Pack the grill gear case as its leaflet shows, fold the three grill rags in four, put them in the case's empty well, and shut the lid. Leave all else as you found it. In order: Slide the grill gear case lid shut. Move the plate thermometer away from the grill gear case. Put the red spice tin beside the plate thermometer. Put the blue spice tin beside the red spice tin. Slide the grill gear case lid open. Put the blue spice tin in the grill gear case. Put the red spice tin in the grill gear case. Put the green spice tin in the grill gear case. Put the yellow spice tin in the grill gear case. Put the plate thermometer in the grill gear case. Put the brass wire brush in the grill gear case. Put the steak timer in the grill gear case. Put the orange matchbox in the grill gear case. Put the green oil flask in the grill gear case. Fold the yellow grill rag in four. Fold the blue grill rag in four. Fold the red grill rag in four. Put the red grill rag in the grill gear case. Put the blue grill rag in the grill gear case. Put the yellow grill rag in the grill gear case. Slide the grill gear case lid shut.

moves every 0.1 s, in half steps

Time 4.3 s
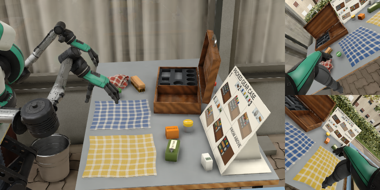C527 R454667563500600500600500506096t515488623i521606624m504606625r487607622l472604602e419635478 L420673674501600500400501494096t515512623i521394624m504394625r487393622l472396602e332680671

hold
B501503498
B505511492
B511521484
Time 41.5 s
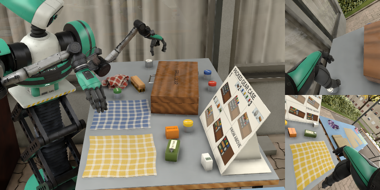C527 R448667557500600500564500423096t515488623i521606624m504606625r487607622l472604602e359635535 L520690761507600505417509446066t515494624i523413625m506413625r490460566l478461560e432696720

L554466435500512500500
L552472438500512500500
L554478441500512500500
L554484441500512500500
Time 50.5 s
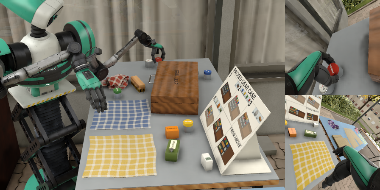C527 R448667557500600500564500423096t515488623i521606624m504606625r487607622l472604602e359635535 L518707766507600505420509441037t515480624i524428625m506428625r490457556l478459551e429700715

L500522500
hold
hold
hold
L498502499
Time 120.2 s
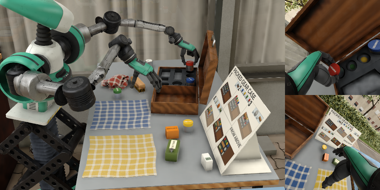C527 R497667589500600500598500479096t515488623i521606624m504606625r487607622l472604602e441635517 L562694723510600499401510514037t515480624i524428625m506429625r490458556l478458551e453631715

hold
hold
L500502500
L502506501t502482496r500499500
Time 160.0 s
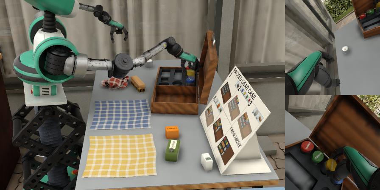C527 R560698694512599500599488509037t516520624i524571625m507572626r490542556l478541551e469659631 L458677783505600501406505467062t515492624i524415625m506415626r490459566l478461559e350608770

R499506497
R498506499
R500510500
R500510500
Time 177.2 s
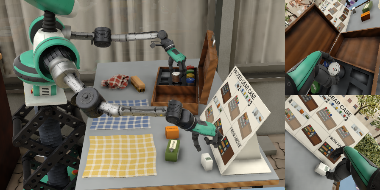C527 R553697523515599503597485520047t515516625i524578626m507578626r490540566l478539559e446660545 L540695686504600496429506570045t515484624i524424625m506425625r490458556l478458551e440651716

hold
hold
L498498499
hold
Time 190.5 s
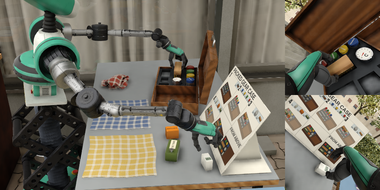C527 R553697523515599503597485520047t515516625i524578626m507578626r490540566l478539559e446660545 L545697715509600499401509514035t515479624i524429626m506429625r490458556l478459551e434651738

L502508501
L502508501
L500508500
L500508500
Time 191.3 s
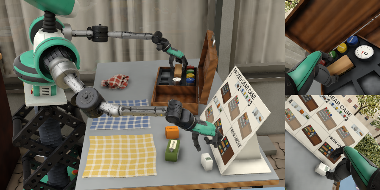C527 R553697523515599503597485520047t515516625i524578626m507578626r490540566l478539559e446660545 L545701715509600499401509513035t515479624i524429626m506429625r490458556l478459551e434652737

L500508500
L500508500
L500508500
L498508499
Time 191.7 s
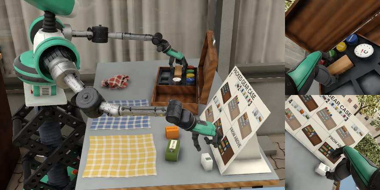C527 R553697523515599503597485520047t515516625i524578626m507578626r490540566l478539559e446660545 L545703715509600499401509513035t515479624i524429626m506429625r490458556l478459551e434653736

hold
hold
hold
L497502501t502486497i499508498m500507498r500499500l500499500
Lt501495499i500503499m500502499
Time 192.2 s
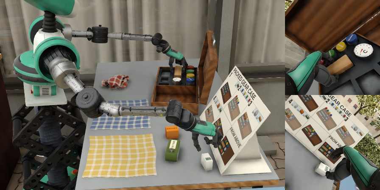C527 R553697523515599503597485520047t515516625i524578626m507578626r490540566l478539559e446660545 L545703715509600499401510513035t515479624i524429626m507429625r490458556l478459551e434654737

Lt500501500i500499500m500499500r500501500l500501500
Lt500501500i500499500m500499500r500501500l500501500
L497500501t500502500i500498500m500498500
Lt500502500i500498500m500498500
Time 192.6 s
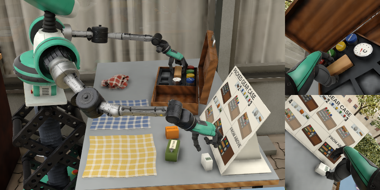C527 R553697523515599503597485520047t515516625i524578626m507578626r490540566l478539559e446660545 L544703715509600499401509513040t515481624i524426626m507426625r490458556l477459551e434654737

Lt500504500i500496500m500496500
Lt500503500m500497500
Lr500501502l501500502
Lr500501506l501501503
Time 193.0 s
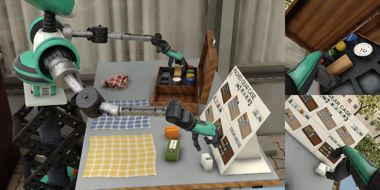C527 R553697523515599503597485520047t515516625i524578626m507578626r490540566l478539559e446660545 L544704715509600499401509513046t515484624i524423626m507423625r490459557l478459552e433654737

Lr500501505l501501507
Lt500499500l501501505
Lr500500502
Lr500500502l500500502
Lr500500502l500500502
Lr500500502
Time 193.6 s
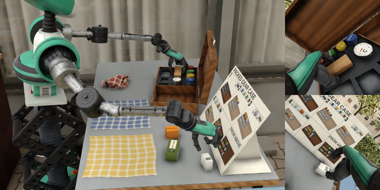C527 R553697523515599503597485520047t515516625i524578626m507578626r490540566l478539559e446660545 L544703715509600499401509513045t515483624i524423626m507423625r490460563l478461559e433654737

Lr500500502
L500498500r500500502
L500486500
L498472499r500500501
L496460499e498476512
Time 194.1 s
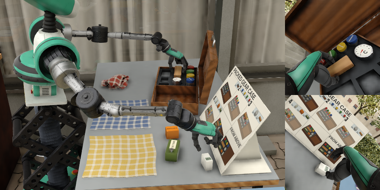C527 R553697523515599503597485520047t515516625i524578626m507578626r490540566l478539559e446660545 L544701715509600499401510513045t515483624i524423626m507423625r490460566l478461559e433653738

L491456501
L475452506
L459452508t500501500
L445454516499502502500
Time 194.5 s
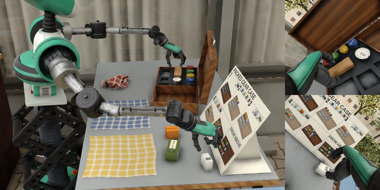C527 R553698523515599503597485520047t515516625i524578626m507578626r490540566l478539559e446660545 L540692715510600499401510513046t515483624i524423626m507423625r490460566l478461559e430648745

L439458522499504502500t500502500i500499500m500499500
L432470528499506502500
L427480535501510503500t500502500i500498500m500498500
L421488541500512504500
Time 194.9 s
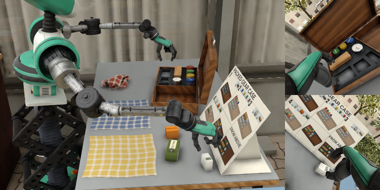C527 R553697523515599503597485520047t515516625i524578626m507578626r490540566l478539559e446660545 L526685721509600499402509517048t515485624i524422626m507422625r490460566l478461559e420647758

L415490546500512504500t500502500i500498500m500497500e429494561
L410492548500514504500t500502500i500498500e423492559
L409490550500514504500t500502500i500498500
L409490550500514506500t500503500i500497500m500498500
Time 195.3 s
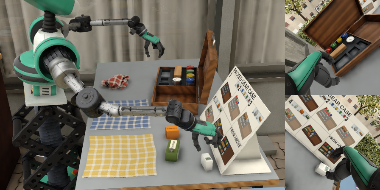C527 R553697523515599503597485520047t515516625i524578626m507578626r490540566l478539559e446660545 L508683730508600499404508526053t515487624i524420626m507419625r490460566l478461559e404646770

L409488550500514506500
L409490550500514504500t500503500i500497500m500497500
L409490550500514504500
L409490550500514504500t501503500i500497500m500497500
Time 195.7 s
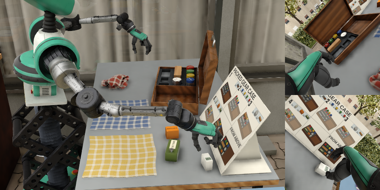C527 R553697523515599503597485520047t515516625i524578626m507578626r490540566l478539559e446660545 L490681740505600499406505535059t514490624i524416626m507416625r490460566l478461559e387645778

L409490550500514504500
L409490550499514504500t500503500i500497500m500497500
L409488550499514504500t500502500
L412490549500514504500t500503500i500498500m500497500
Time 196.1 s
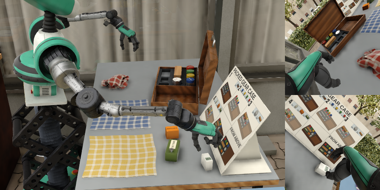C527 R553697523515599503597485520047t515516625i524578626m507578626r490540566l478539559e446660545 L471679750503600499410503544064t515493624i524413626m507414625r490460566l478461559e368643780

L417490546500514504500i500498500
L430492540500512504500t500502500
L441494532500510504500t500502500i500498500m500499500
L458496523
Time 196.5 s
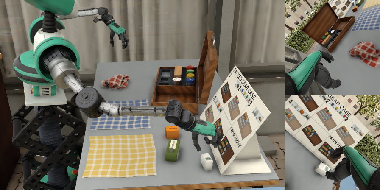C527 R553697523515599503597485520047t515516625i524578626m507578626r490540566l478539559e446660545 L457677758501600500414501551069t515495624i524412626m507412625r490460566l478461559e354640779

L472496518499504502500
L486498510
hold
hold
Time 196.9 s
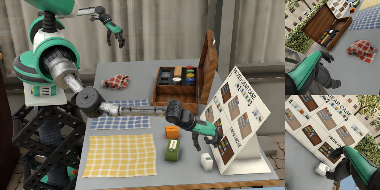C527 R553697523515599503597485520047t515516625i524578626m507578626r490540566l478539559e446660545 L453677760500600500415500552070t515496624i524411626m507411625r490460566l478461559e351639778

hold
hold
R500512500t500501500i500499500
R502524501m500498500
R504536501501502503500
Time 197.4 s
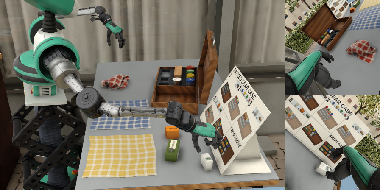C527 R553700523515599503597485520046t515516625i523577626m507577626r490540566l478539559e446661546 L453677760500600500415500552070t515496624i524411626m507411625r490460566l478461559e351639778

R504540501
R503544503499502502500t500502500i500499500
R501542503499502502500t500501500
R502534501t500502500i500499500
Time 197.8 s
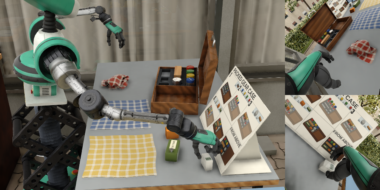C527 R554708524513599503597486519044t515517625i523576626m507576626r490540566l478539559e448664548 L453677760500600500415500552070t515496624i524411626m507411625r490460566l478461559e351639778

R502526501499500502500
R502514501
hold
hold
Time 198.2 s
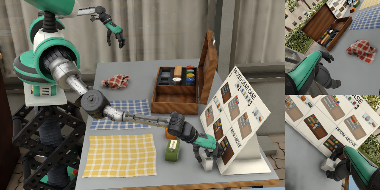C527 R554712524513599503597487519042t515518625i523576626m507576626r490540566l478539559e449664550 L453677760500600500415500552070t515496624i524411626m507411625r490460566l478461559e351639778

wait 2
R500500500t500503500i500496500m500496500
Rt500505500i500494500m500494500
Rt500505500i500494500m500494500
Rt500505500i500494500m500494500
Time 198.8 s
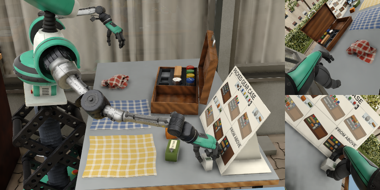C527 R554712524513599503597487519033t515522625i523571626m507571626r490540566l478539559e449664550 L453677760500600500415500552070t515496624i524411626m507411625r490460566l478461559e351639778

Rt500505500i500494500m500494500
Rt500505500i500494500m500494500
Rt500506500i500494500m500494500
Rt500505499i500497499m499497499
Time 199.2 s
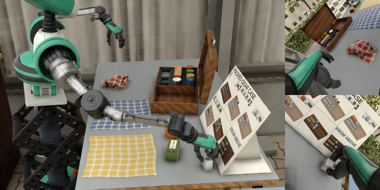C527 R554712524513599503597487519025t515525625i524565626m507565626r490540566l478539559e449664550 L453677760500600500415500552070t515496624i524411626m507411625r490460566l478461559e351639778

Rt501512497i499495498m499495497r500500498l501500498
Rt501518494i499493497m499492496r500500497
Rt501519494i499492497m500492496l501500497
Rt501519494i499490497m500491496r500500497
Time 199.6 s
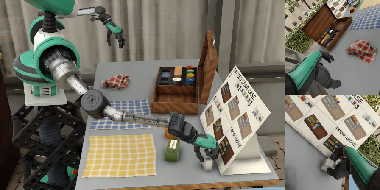C527 R554712524513599503597487519023t515527624i524565625m506565625r490540563l479539557e449664550 L453677760500600500415500552070t515496624i524411626m507411625r490460566l478461559e351639778

Rr500500497l501500497
hold
Ri499491498m499491497r500500497l500500498
R498496499l500500498
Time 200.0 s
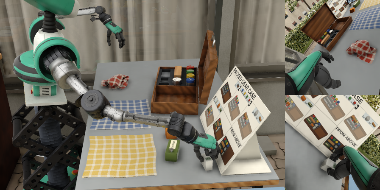C527 R554712524513599503597487519023t515527624i524565625m506565625r491540560l479539554e449664550 L453677760500600500415500552070t515496624i524411626m507411625r490460566l478461559e351639778

R498484499
R498468499r499501498l500501498
R496450500
R492438504
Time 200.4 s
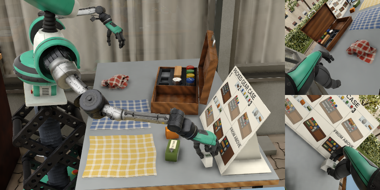C527 R554706524513599502597487519023t515527624i524565626m506565625r490541558l479540552e448663548 L453677760500600500415500552070t515496624i524411626m507411625r490460566l478461559e351639778

R483432511500496500500r500501499l500501499e472472471
R472434524500492500500
R462436535499488502500
R458444544501484503500m500491497r500501499l500501499
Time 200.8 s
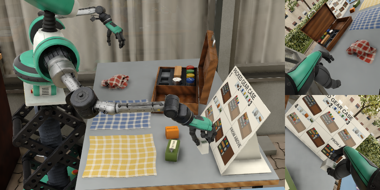C527 R549693528512599502596487523023t515527624i524565626m506565625r490541557l478541551e440657541 L453677760500600500415500552070t515496624i524411626m507411625r490460566l478461559e351638778

R462454556502482501500
R468466569502480501500
R474480578502480501500
R480490584502480501500
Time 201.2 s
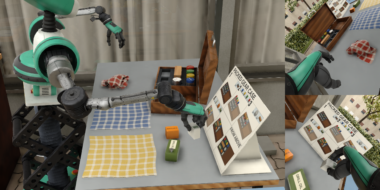C527 R542686542512599504592488536023t515527624i524565626m506565626r490542556l478542551e434656537 L453677760500600500415500552070t515496624i524411626m507411625r490460566l478461559e351638778

R483498592500478500500
R482498600500476500500
R481500604502474501500
R483500605502474501500e506492500
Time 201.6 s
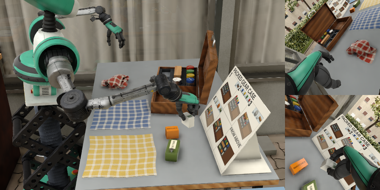C527 R539686562511599506585488551023t515527624i524565626m506565626r490542556l478542551e433658537 L453677760500600500415500552070t515496624i524411626m507411625r490460566l478461559e351638778

R483498605502474501500
R483498605500474500500
R483498605500476500500
R483498605502476501500
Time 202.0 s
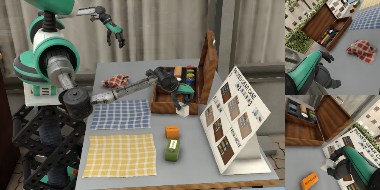C527 R535686583509599507575489565023t515527624i524565626m506565626r490542556l478542551e436655538 L453677760500600500415500552070t515496624i524411626m507411625r490460566l478461559e351638778

R483498605503474499500
R485498605503474499500
R485498605500474500500
R485498605500476500500
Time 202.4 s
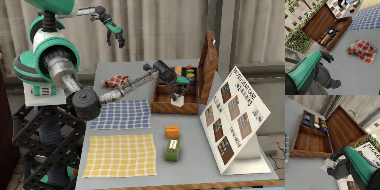C527 R532686604507599509562489577023t515527624i524565626m506565626r490542556l478542551e443661544 L453677760500600500415500552070t515496624i524411626m507411625r490460566l478461559e351638778

R482498606501476498500t502519495i498490497r500501500
R481500604503476499500
R481498604502474501500
R483498605500474500500
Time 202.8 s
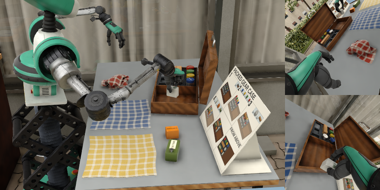C527 R528686626505599511548488587023t515527624i523565625m506565626r490543556l478542551e452668554 L453677760500600500415500552070t515496624i524411626m507411625r490460566l478461559e351638778

R485498605500476500500
R484500603500476500500
R482500600503476499500
R484500594503478499500
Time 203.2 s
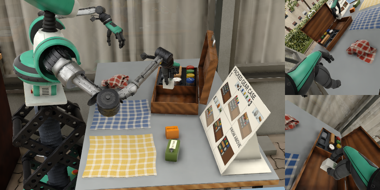C527 R525686648503599511532488594023t515527625i523565625m506565626r490543556l478542551e460672568 L453677760500600500415500552070t515496624i524411626m507411625r490460566l478461559e351638778

R487502589500480500500
R489502583500484500500
R493506583501486498500
R496508580501488498500
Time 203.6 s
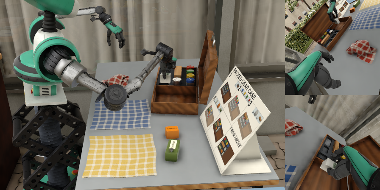C527 R523687665502599511520488597023t515527625i523565625m506565626r490543556l478542551e466673581 L453677760500600500415500552070t515496624i524411626m507411625r490460566l478461559e351638778

R497510578500490500500
R498514574500494500500
R498522557503496499500
R500530534503496499500
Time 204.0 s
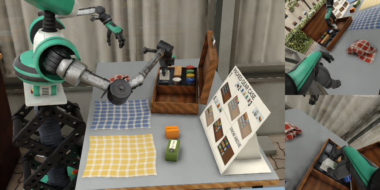C527 R522690680501599512514488598023t515527625i523565625m506565626r490543556l478542551e469673592 L453677761500600500415500552070t515496624i524411626m507411625r490460566l478461559e351638778

R499532515
R500528504
R500516500
hold
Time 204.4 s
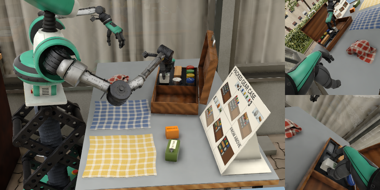C527 R522696682501599512513488598023t515527625i523565625m506565626r490543556l478542551e468675594 L453677760500600500415500552070t515496624i524411626m507411625r490460566l478461559e351638778

hold
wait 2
R498500499
R496504499
R494508498
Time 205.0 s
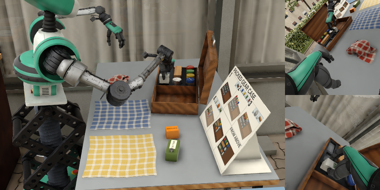C527 R522697682501599512513488598023t515527625i523565625m506565626r490543556l478542551e467676593 L453677760500600500415500552070t515496624i524411626m507411625r490460566l478461559e351638778

R494510498
R496510499
R498508499
R500508500
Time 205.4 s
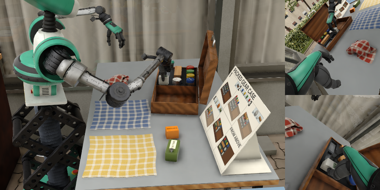C527 R521699682501599512513488598023t515527625i523565625m506565626r490543556l478542551e467677593 L453677760500600500415500552070t515496624i524411626m507411625r490460566l478461559e351638778

R500508500
R500508500
R498508499
R498508499
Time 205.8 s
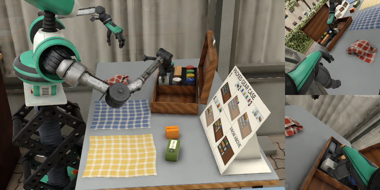C527 R521700682501599512513488598023t515527625i523565625m506565626r490543556l478542551e466677593 L453677760500600500415500552070t515496624i524411626m507411625r490460566l478461559e351638778

R501508498
R501508498
R500508500
R500508500
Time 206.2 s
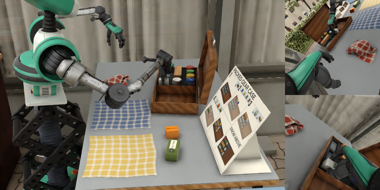C527 R521702681501599512513488598023t515527625i523565625m506565626r490543556l478542551e466678592 L453677760500600500415500552070t515496624i524411626m507411625r490460566l478461559e351638778

R500508500
R498506499
hold
R500500500
